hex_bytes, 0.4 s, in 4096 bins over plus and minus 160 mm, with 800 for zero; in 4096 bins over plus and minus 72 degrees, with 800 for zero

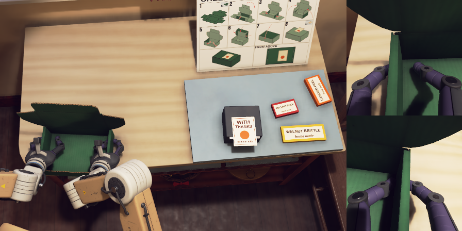R -194 1360 444, 14 63 77, 98 -19 -3, 5, tips 0 -20 145, 0 2 145. L -412 1361 454, 3 63 78, 100 0 -4, 27, tips 0 23 146, 0 -21 146. Base. Camera 1389, 1 93 37, 100 -1 0

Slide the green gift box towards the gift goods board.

7BE7E783A7E97FD7DDFFF8008168018008008008027E5813800800806D278008008008008017FE800800800
